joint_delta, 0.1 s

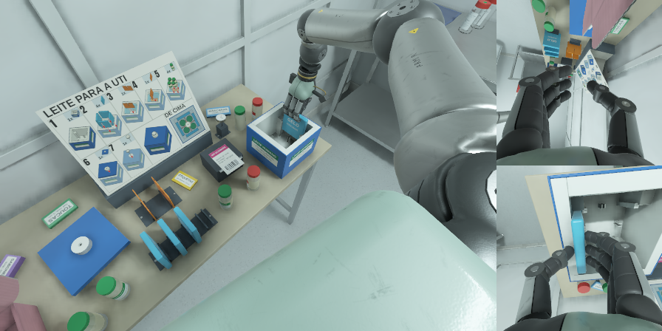R joints 91 48 -123 50 -65 24 -6, 581 -536 167, -2 5 -100, -20 98 6, 15, tips 0 -17 144, 23 16 147, 0 16 147, -23 16 147. L joints 44 102 -44 101 -61 47 -49, 442 461 411, 30 -64 -70, 91 42 0, 24, tips 0 21 145, 23 -20 146, 0 -20 146, -23 -20 146. Torso joints 922. Base. Camera 115 -36 787, 48 -30 -82, -53 -85 0

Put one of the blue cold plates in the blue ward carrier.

R499497496488500505493498t500499500i500498499m500498499r500498499 L500500500501500499501501t500500500i500500500m500500500r500500500 B500500500
